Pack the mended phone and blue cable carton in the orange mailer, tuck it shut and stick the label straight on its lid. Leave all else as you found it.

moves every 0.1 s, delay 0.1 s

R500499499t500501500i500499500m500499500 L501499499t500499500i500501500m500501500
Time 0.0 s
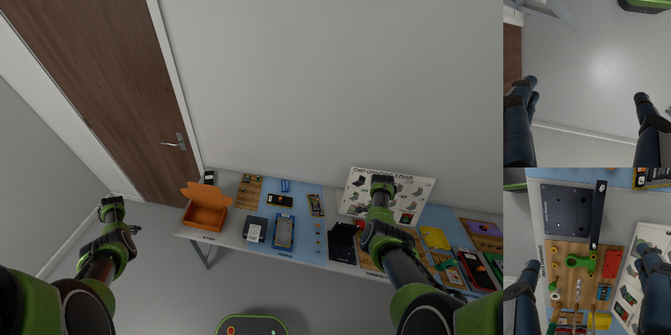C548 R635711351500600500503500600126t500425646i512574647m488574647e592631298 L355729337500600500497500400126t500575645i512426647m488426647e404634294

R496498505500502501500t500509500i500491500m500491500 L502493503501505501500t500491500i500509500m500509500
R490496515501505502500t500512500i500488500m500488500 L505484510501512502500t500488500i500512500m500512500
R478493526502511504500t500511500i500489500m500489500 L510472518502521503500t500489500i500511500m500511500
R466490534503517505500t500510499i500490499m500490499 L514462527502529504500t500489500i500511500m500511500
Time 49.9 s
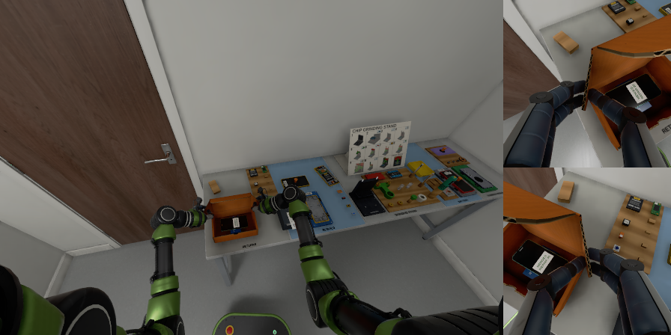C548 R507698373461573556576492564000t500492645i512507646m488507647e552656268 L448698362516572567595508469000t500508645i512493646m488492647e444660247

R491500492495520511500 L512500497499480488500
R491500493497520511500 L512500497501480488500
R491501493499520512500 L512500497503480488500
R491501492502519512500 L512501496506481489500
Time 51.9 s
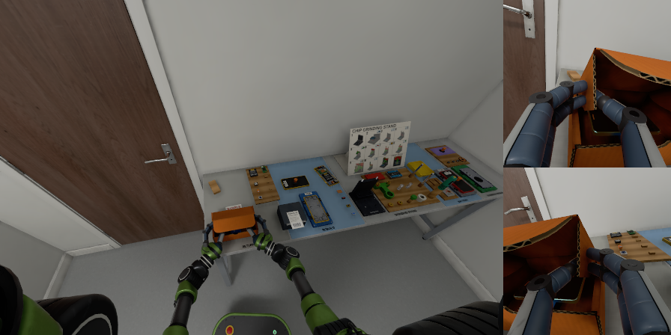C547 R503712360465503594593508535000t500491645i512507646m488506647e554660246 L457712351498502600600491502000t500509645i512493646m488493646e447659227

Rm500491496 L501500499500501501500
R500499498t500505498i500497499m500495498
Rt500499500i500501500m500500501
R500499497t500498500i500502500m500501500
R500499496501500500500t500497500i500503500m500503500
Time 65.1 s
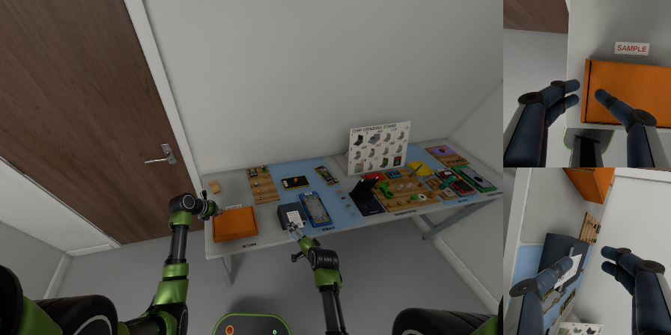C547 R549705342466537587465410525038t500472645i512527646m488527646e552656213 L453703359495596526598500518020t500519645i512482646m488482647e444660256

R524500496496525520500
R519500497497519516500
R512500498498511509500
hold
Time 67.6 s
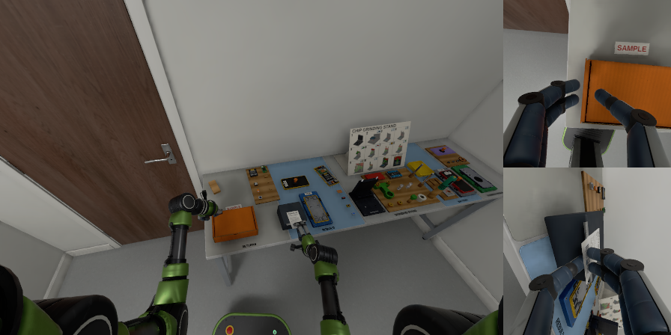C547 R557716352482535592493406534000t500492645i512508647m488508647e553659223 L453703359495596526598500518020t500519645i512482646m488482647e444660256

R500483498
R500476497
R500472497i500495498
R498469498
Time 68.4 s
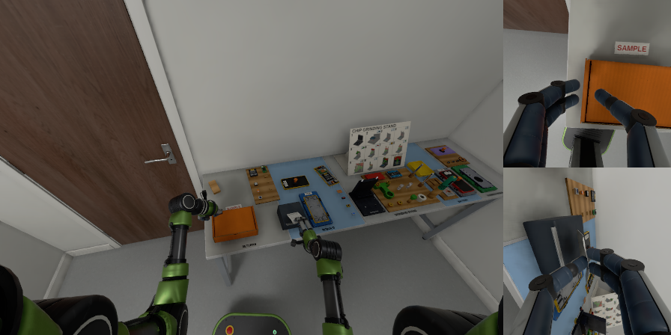C547 R552701351483535592493406535000t500493644i512507646m488507646e555658220 L453703359495596526598500518020t500519645i512482646m488482647e444660256

R434495499
R433497499
R433498499500499501500
R433498500
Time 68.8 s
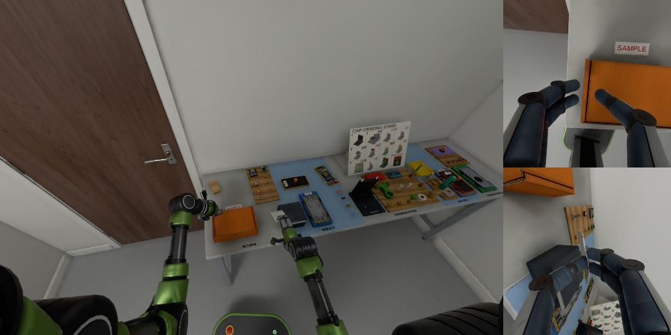C547 R532699351483536592493407535000t500493644i512507646m488507646e560659222 L453703359495596526598500518020t500519645i512482646m488482647e444660256

R433497500
R433497499
R433497498501500500500
R434497497
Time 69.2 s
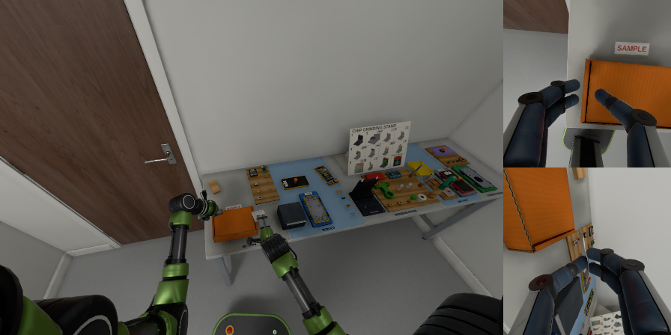C547 R505699351482536592493407535000t500493644i512507646m488507646e559660235 L453703359495596526598500518020t500519645i512482646m488482647e444660256

R436497497501500500500
R447497497
R460498497500500500500
R478498498500500500500
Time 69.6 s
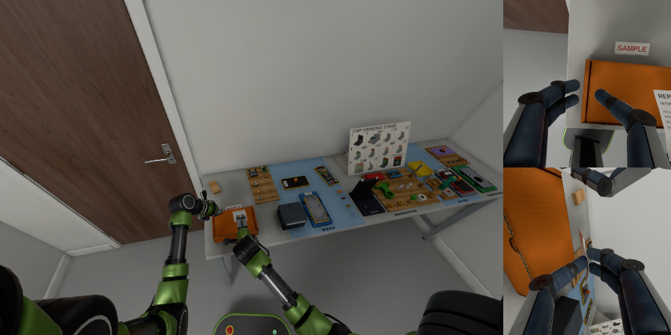C547 R486698351483535592493406534000t500493644i512507646m488507646e554661242 L453703359495596526598500518020t500519645i512482646m488482647e444660256

R491499498
hold
hold
hold
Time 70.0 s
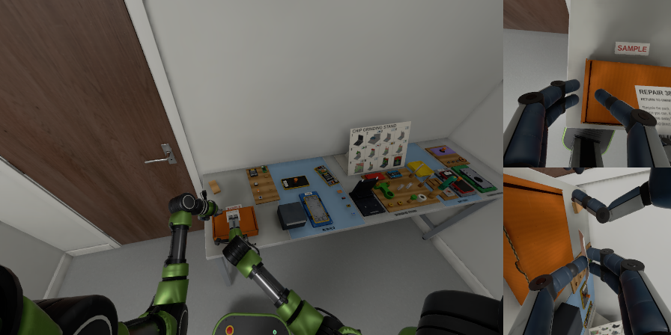C547 R480697350484535592493406534000t500493644i512507646m488507646e551660245 L453703359495596526598500518020t500519645i512482646m488482647e445660256

hold
hold
R499508502500501500500
R498516505500502500500
R498522507500503500500
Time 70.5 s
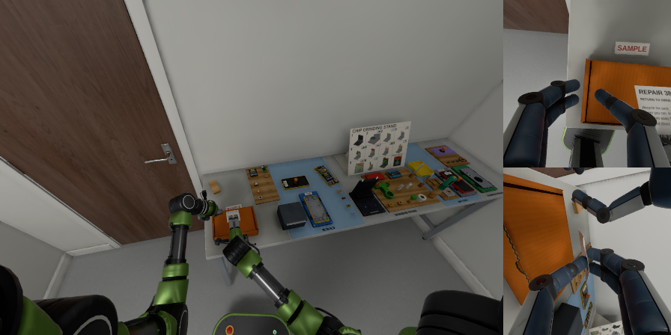C547 R480698351483535592493406534000t500493644i512507646m488507646e551660245 L453703359495596526598500518020t500519645i512482646m488482647e444660256

R498521507 L502500500499500500500
R499519505 L510502504496500500500
R500516503498500500500t500504499m500494497 L520505509492500499500
R501513501495500500500 L533508515486500498500
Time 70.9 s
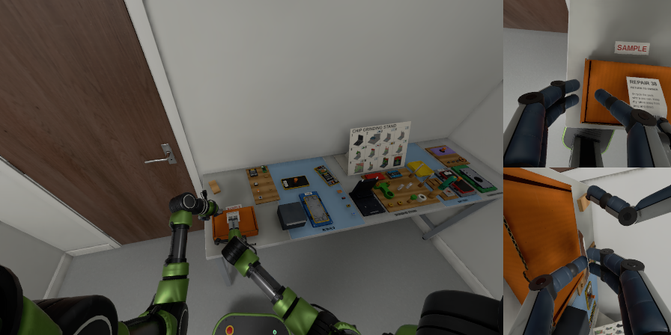C547 R480706353486535593494406534000t500493644i512507646m488507646e548660248 L454704359495597524598500518020t500519645i512482646m488482647e445660257

R501510500492500499500 L541510519483500497500
R501508499488500498500 L544510519484500496500
R500505499485500497500 L542510516488500496500
R500503499486500498500 L536508510493500496500
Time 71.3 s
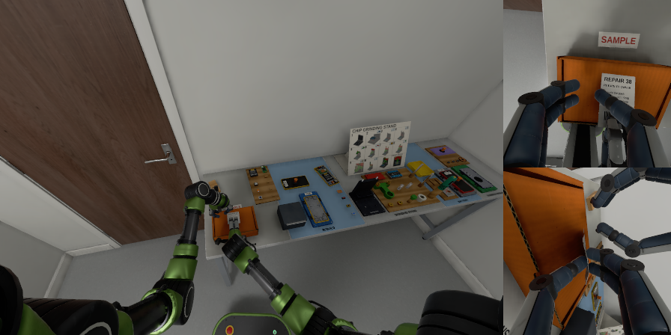C548 R480710354486543589493410542000t500493645i512507646m488506646e546660250 L466707365498600507598501518020t500519645i512482646m488482647e446656272

R500501498489500498500 L529506506
R501500498493500499500 L518504501
R500499498
hold
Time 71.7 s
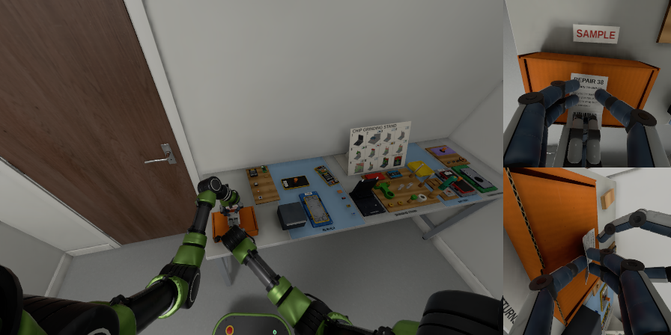C548 R480712353488555582491417555000t500493645i512507646m488506646e543659253 L477710368501600500598499518020t500519645i512482646m488482647e449654278

hold
L500499500
Rt500503499i500497499m500496499
Rt500501500i500499500m500499500
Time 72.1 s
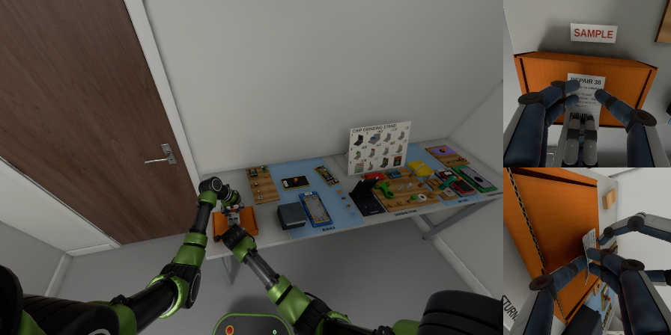C548 R480712353488556582491417556000t500493645i512507646m488506646e543659254 L478710368502600500598498518020t500519645i512482646m488482647e449654278

Rt500499500i500501500m500501500
Rt500498500i500502500m500502500
Rt500496500i500504500m500503500
Rt500495500i500505500m500505500
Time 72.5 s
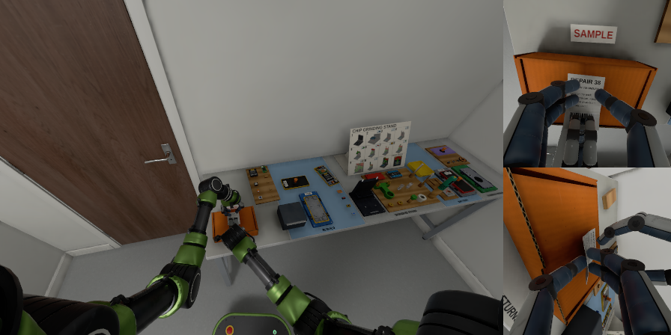C548 R480712353488556582491417556000t500492645i512508646m488508646e543659254 L478710368502600500598498518020t500519645i512482646m488482647e449654278

Rt500490500i500507500m500508500
Rt500490500i500506500m500507500
Rt500491500
Rt500494500
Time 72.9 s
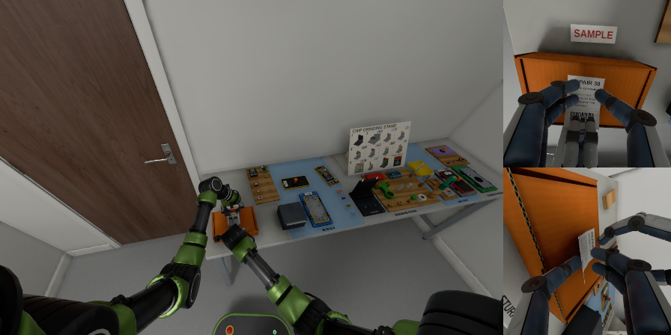C548 R480712353488556582491417556014t500483645i512514646m488514646e543659254 L478710368502600500598498518020t500519645i512482646m488482647e449654278

hold
Rt500499500
Rt500501500
Rt500502500
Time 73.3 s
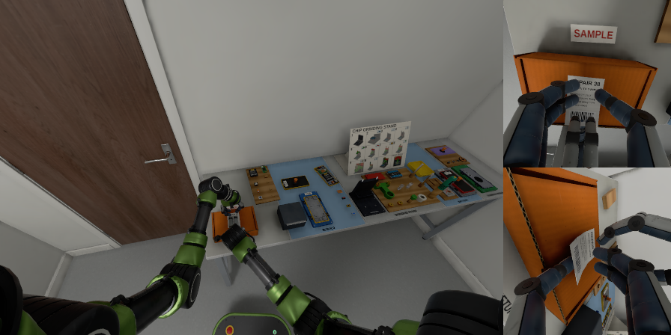C548 R480712353488556582491417556022t500478645i512516646m488516647e543659254 L478710368502600500598498518020t500519645i512482646m488482647e449654278

Rt500502500
Rt500502500
Rt500502500 L501500499
Rt500502500 L501506497
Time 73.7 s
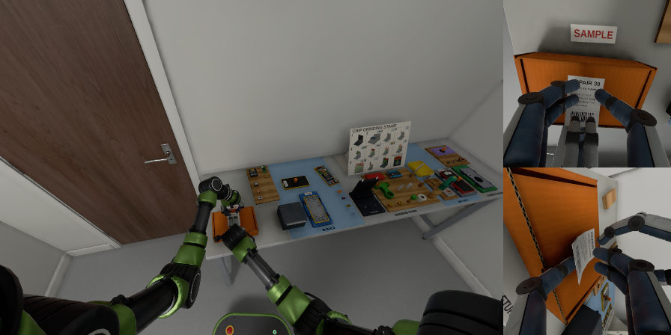C548 R480712353488556582491417556020t500480645i512516646m488516647e543659254 L478710368502600500598498518020t500519645i512482646m488482647e449654278

Rt500502500 L501513496
L501516496
Rt500501501 L501514498
Rt500501501 L500509499
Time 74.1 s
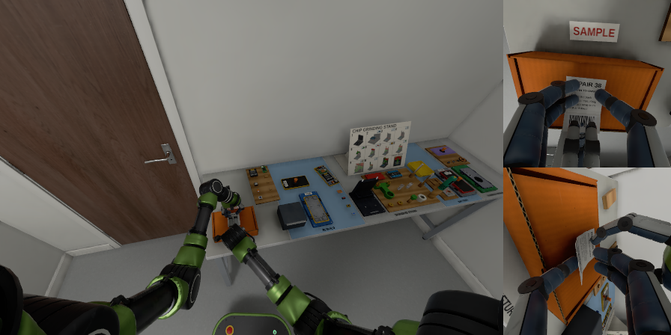C548 R480712353488556582491417556017t500482645i512516646m488516647e543659254 L478714367502600500598498518020t500519645i512482646m488482647e449654278

hold
hold
hold
Rt500501499
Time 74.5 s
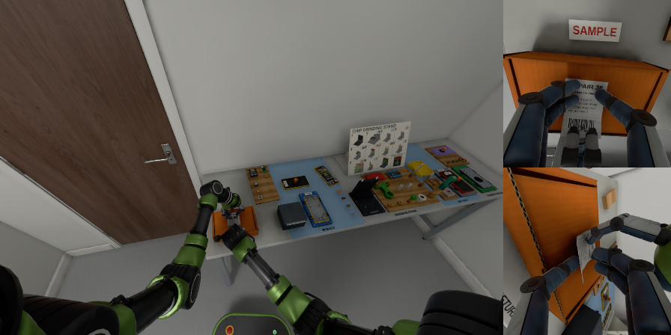C547 R480712353488556582491417555017t500482646i512516646m488516647e543659254 L478715368501600501598498518020t500519645i512482646m488483646e449654279

Li500499501
Rt500500499 Lm500499501
hold
hold
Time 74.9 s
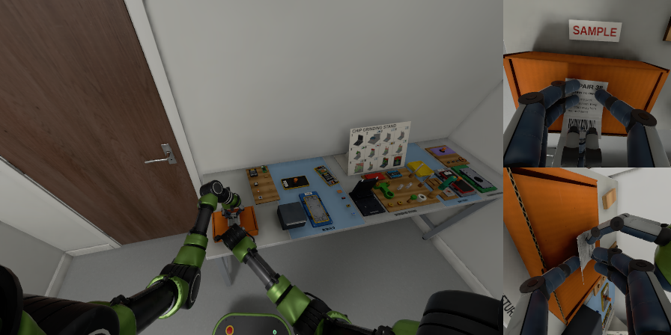C547 R480712354488556582491417556017t500482646i512516646m488516647e543659254 L478715368501600500598499518020t500519645i512482646m488483646e449654279

hold
R501500498 Lm500498501
R501500497
R501500495 Li500499502
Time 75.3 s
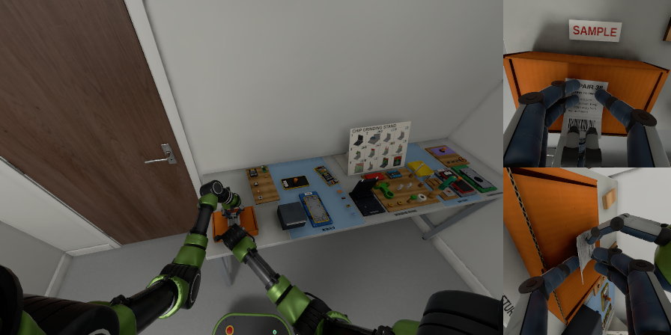C547 R480712353488556582491417556017t500482645i512516646m488516647e543659254 L478715368501600500598499518019t500519645i512482646m488483646e449654279

R501499495
R502499494 Li500498502
R502499494
hold
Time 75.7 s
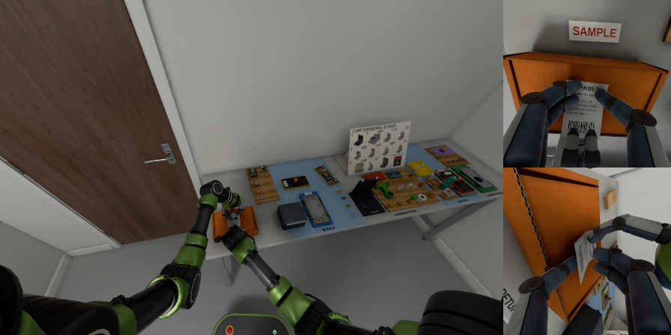C548 R480712352488556582491417556018t500482646i512516646m488516647e544659253 L478715368501600501598499518019t500519645i512485646m488482647e449654278

Li500495502
hold
Li500494502
hold
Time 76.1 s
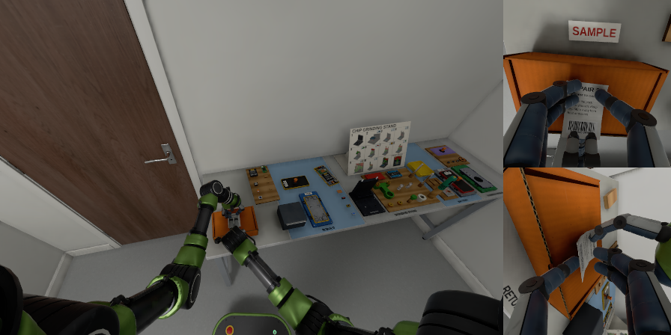C547 R480712351488556582491417556017t500482645i512516646m488516647e544659253 L478715368501600501598499518019t500519645i512484646m488482647e449654278

R500499499 Li500493502
R501499493
R502499488 Li500493502
R503500483 Li500492502
R504499482 L500503497
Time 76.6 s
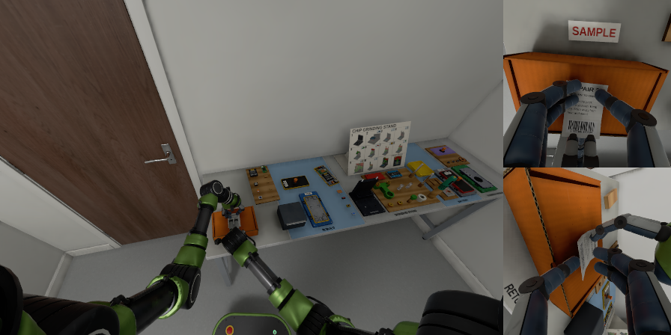C547 R480712349488556582491417556017t500482645i512516646m488516647e545659251 L478715368501600501598498518019t500519645i512484646m488482647e449654278

R505498479 L500503495i500492502
R506496476 L501503491i500492502
R514490473 L501503488
R522483471 L502503487
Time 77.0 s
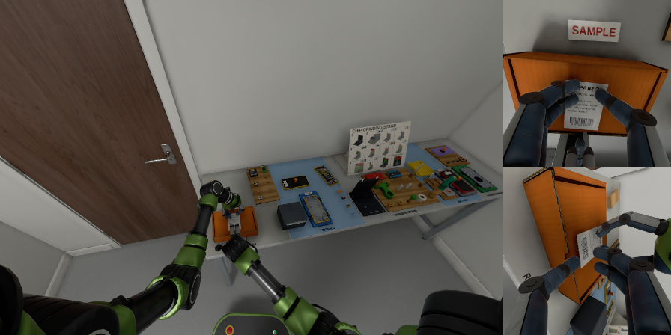C548 R482711341488556582491417556017t500482645i512517646m488516647e551660245 L478715366501600501598498518021t500519645i512481646m488481647e449655276

R530476470 L502503486
R534473470 L502504486
R531476474 L502504487i500497501m500499500
R524481480 L502504487i500498501
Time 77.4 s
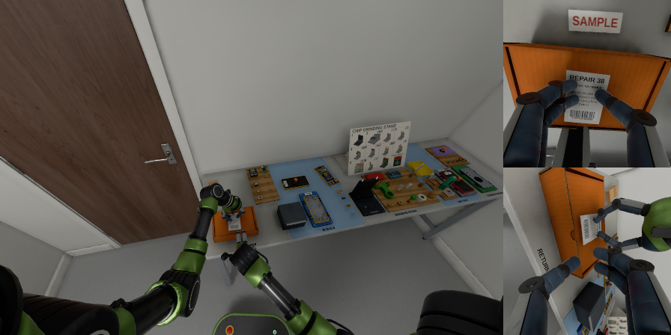C547 R491704332487556582491417556017t500482645i512517646m488516647e559660237 L479715363501600501598499518022t500519645i512478647m488482647e449656274

R514489488 L502504487i500499501
L501504487i500500501m500499501
L501504487
L501504487i500500501m500500501
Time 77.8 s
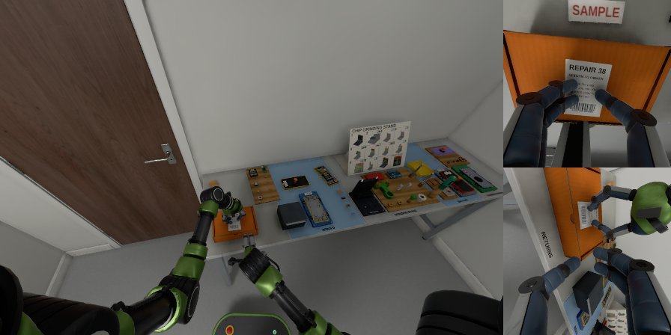C547 R497699327487556582491417556017t500482645i512517646m488516647e564660232 L479715360501600501598499518022t500519645i512479647m488482646e449657271

L502503487
L502503487i500499501
L502503487
L502503487
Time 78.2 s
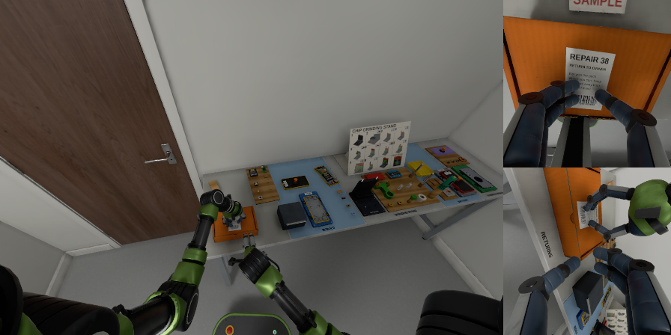C547 R497699327488556582491417556017t500482645i512517646m488516647e565660232 L480716356501600501598499518020t500519645i512482647m488482647e449658267

L502503487
L502503488m500499500
L501503491
Li500498502
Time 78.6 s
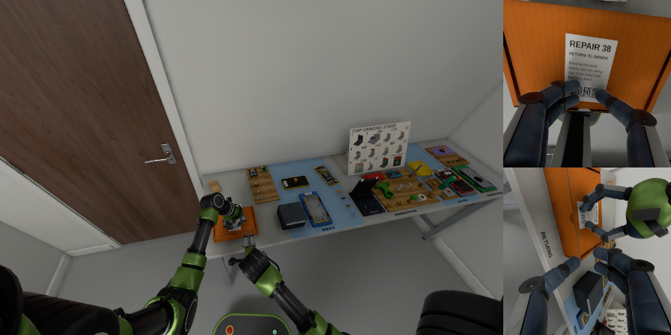C547 R497699327488556582491417556017t500482645i512517646m488516647e565660232 L480716353501600501598499518020t500519645i512482646m488482647e448658264

Lm500499500
hold
hold
Rt500491500i500509500m500509500 L500493497t500508500i500488501m500492500
Rt500484500i500517500m500517500 L500483497t500512500i500481501m500488500
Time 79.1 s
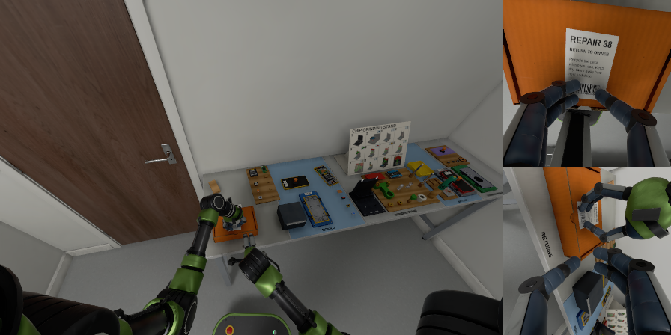C547 R497699327488556582491417556020t500481645i512518646m488518647e565660232 L481716352501600501598499518023t500521645i512481647m488480647e448659263

R500499499i500515500m500515500 L497473498t500511500i500482500
Rt500491500 L491467498i500494499
L480465497i500501499
L469464496500500501500i500504499
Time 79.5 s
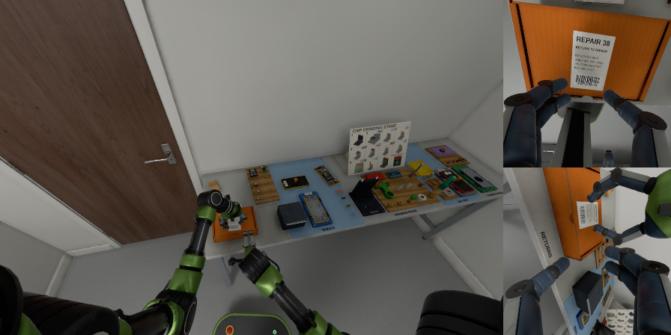C547 R497699327488556582491417556049t500467645i512532647m488532647e564660232 L478705351502600501598498518046t500531645i512467647m488470647e448659263

L461465496
L460467496
L466473496499500501500
L475480497
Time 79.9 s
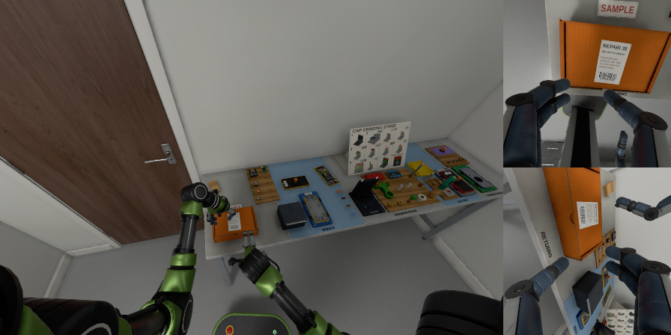C547 R497699327488556582491417556049t500466645i512533647m488533647e565660232 L466695351501600501598499518045t500531645i512469647m488470647e446659263

L486489498
L494494499500500501500
hold
L500499499
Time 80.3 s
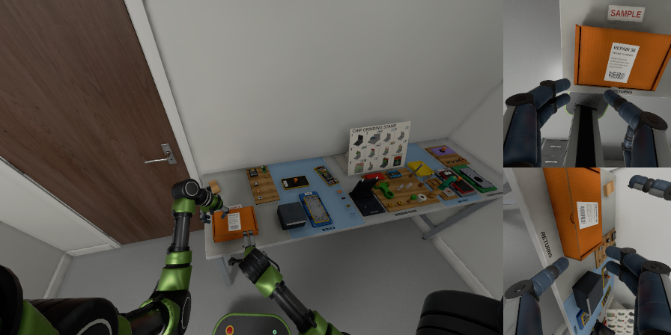C547 R497699327488556582491417556049t500466645i512533647m488533647e565660232 L461691350500600500598500518045t500531645i512469646m488469647e445658264

hold
hold
hold
hold
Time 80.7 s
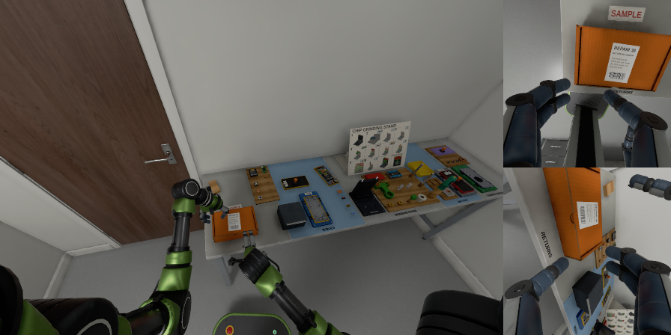C547 R497699327488556582491417556049t500466645i512533647m488533647e565660232 L461691350500600500598500518045t500531645i512469646m488469647e445658264

hold
hold
hold
hold
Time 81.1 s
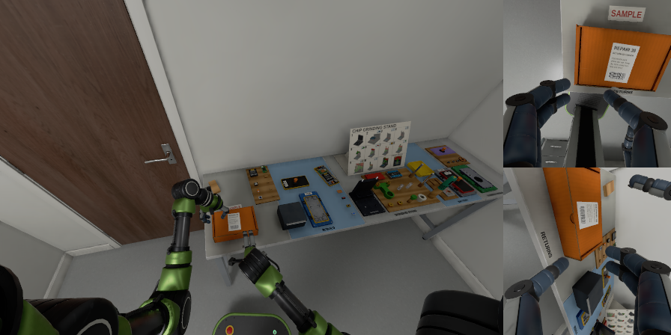C547 R497699327488556582491417556049t500466645i512533647m488533647e565660232 L461691350500600500598500518045t500531645i512469646m488469647e445658264

done
